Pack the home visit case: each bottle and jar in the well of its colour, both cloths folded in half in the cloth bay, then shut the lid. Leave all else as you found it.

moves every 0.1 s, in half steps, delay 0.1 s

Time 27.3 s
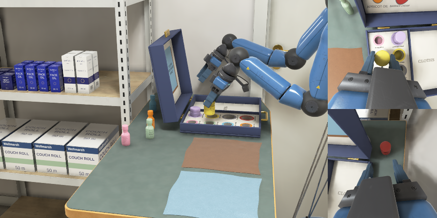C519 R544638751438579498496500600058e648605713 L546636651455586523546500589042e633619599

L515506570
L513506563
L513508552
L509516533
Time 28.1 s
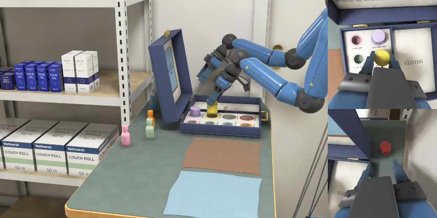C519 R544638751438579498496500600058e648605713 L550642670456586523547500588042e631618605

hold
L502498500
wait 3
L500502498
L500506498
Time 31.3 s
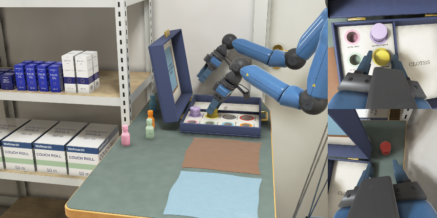C519 R544638751438579498496500600058e648605713 L550649669456586524547500588056e633619603

L507450494
L504444489
L495450475500498500500
L481460461500496500500
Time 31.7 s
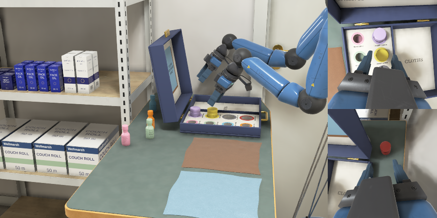C519 R544638751438579498496500600058e648605713 L551638668455586524547500588056e632618604

L465476444500494502500
L454488430501494504500
L449494425503492503500
L449496423503492503500
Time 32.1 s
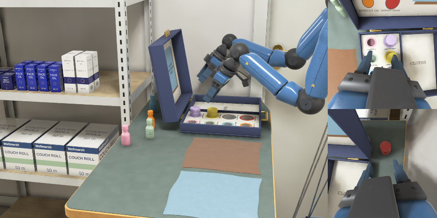C519 R544638751438579498496500600058e648605713 L544632656453586523544500590056e630618602

L449496423501492504500
L449496423499492504500
L449496423501492504500
L447496423501492504500
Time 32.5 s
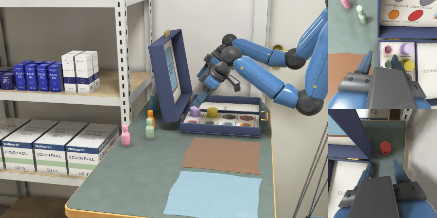C519 R544638751438579498496500600058e648605713 L532632639450584521538500592056e627618599

L444496428501492504500
L443496435501492504500
L437496444501492504500
L431498454501494504500
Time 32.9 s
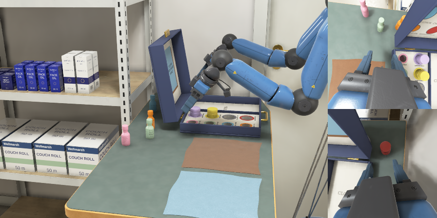C519 R544638751438579498496500600058e648605713 L520631623447582519533500595056e621617596

L425498465501494506500
L419498474501492506500
L414500482501492506500
L412500490502494508500
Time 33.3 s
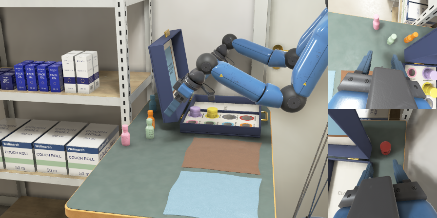C519 R544638751438579498496500600058e648605713 L503631615443580517528499596056e610613596

L413502494502494508500
L417504495499494506500
L429510501499496504500
L440518507500498502500
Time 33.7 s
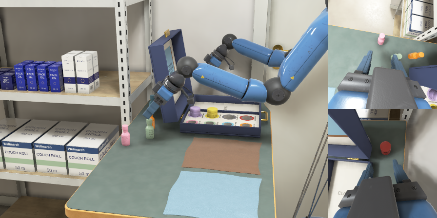C519 R544638751438579498496500600058e648605713 L483632613439577515523500597056e596606596

L453520508
L463520510
L475516509
L487508505
